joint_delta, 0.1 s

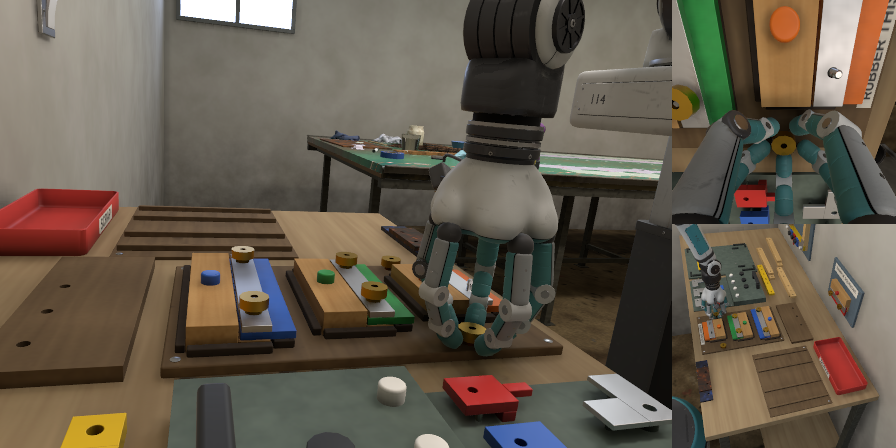R joints -25 38 122 -1 20 -101, 444 176 15, 0 -1 -100, -60 80 -1, 29, tips 0 -21 147, 22 -7 147, 13 19 147, -13 18 147, -22 -7 147. Torso joints 782. Base. Camera 672 543 195, -24 -94 -23, -97 23 8

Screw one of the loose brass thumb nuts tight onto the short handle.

R500499501500500500491t500505500i495502500m497496500r503495500l505501500 B500500500
